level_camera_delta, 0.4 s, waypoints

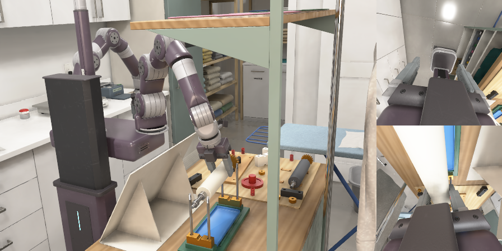R 88 503 1146, 27 93 24, -89 15 43, 47. L -263 515 1925, 0 100 0, 88 0 -48, 94. Base. Camera 693, -1 28 96, 100 5 0

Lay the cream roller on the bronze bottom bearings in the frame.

R499568501496501501490 L500500500
